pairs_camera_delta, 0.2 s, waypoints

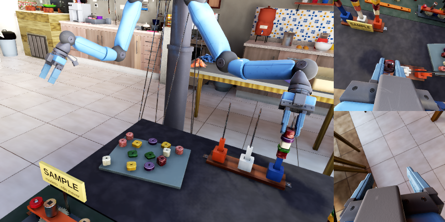R -592 -162 1056, -43 90 -5, -75 -33 58, 94. L 396 64 686, -34 92 -20, -89 -24 39, 28. Base. Camera 536, 6 -90 -43

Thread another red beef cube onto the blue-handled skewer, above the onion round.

R: position x=+0 y=+0 z=-1 rotation rx=+0.5 ry=+0.2 rz=-0.3 | L: position x=-1 y=+3 z=+1 rotation rx=+0.3 ry=+0.0 rz=+0.0 grip=+18 | base forward=+0 left=+0 turn_left=+0.0
